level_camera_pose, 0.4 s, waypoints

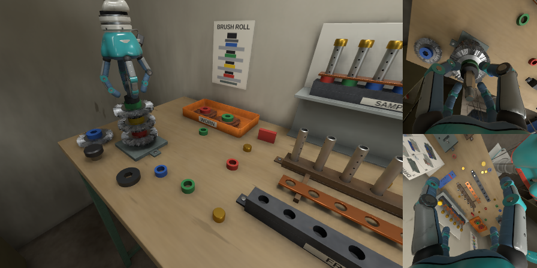R 369 -255 30, 0 100 0, -89 0 46, 126, tips 0 -73 123, 72 0 123, 0 72 123, -72 0 123. L -177 136 432, 1 100 -1, 83 0 56, 49, tips 0 30 123, 30 0 123, 0 -32 123, -30 0 123. Base. Head 28 31. Camera 304, 0 52 85, 100 0 0
R592436257500600500411500546126t500500500i500500500m500500500r500500500 L456534358501600499583500556049t500500500i500500500m500500500r500500500 B500500500 E500500

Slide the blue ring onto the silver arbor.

L453517358501600499582500558052t500502500i503500500m500499500r497500500 E499500
